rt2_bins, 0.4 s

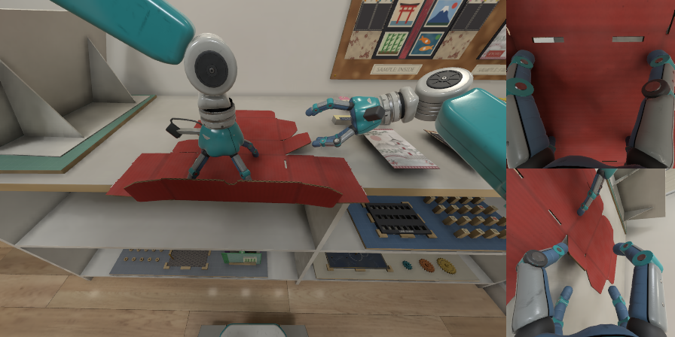R 537 -155 863, 27 86 -44, 94 -13 33, 86, tips 0 -50 123, 50 0 123, 0 50 123, -50 0 123. L 435 61 801, 0 1 -100, 74 68 1, 126, tips 0 91 112, 90 0 112, 0 -91 111, -90 0 112. Base. Head 0 42. Camera 160 0 1064, 74 0 -67, 0 -100 0

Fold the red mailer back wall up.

0 128 128 128 128 128 128 80 128 128 128 128 128 128 128 128 128 128 128 128 129 128 131 127 100 128 0 128 128 128 128 128 128 128 128 128 128 128 128 128 128 128 128 128
